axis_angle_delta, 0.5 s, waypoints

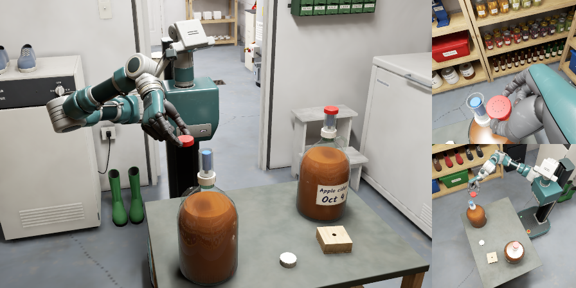R 615 -97 379, 34 59 -73, 86 -51 0, 23, tips 15 20 124, 14 72 125, 7 44 68, -10 41 60, -21 40 55. Base. Camera 1525 -219 792, -88 20 -43, 23 97 -1

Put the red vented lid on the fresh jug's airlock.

position: 0.9 0.3 1.0; rotation: -0.06 -0.26 -0.96 0.4; gripper: 0.9; thumb: 0.0 0.5 0.0; index: 0.1 -0.6 -0.1; middle: 0.0 0.0 0.1; ring: 0.0 0.0 0.0; little: 0.0 0.0 0.0
base: 0.0 0.0 0.0
